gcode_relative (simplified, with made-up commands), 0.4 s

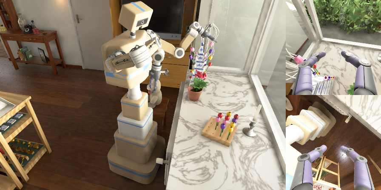R 245 -207 434, -15 -5 -99, 62 -78 -5, 36, tips 0 -27 146, 0 26 147. L 528 628 528, 79 34 -52, 39 -92 0, 42, tips 0 29 145, 0 -29 146. Base. Camera 626 -1197 1110, -34 75 -56, 92 40 -2

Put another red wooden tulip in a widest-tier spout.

T1 G91 G1 X0.0 Y0.0 Z0.0 A0.0 B0.0 C0.0 S35.8
T2 G91 G1 X0.6 Y-8.8 Z-0.4 A0.3 B-0.8 C-1.7 S42.3
